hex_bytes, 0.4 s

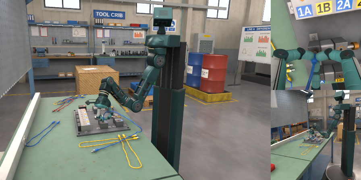R -192 499 1208, 0 100 0, 34 0 94, 7, tips 0 -14 136, 8 5 136, -11 6 136. Base. Camera 1414, 1 24 97, 100 -2 0

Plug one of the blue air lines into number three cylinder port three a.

8018058867D67EE800FFF80081B7DB7DA7E77CB8277E67CD800800800
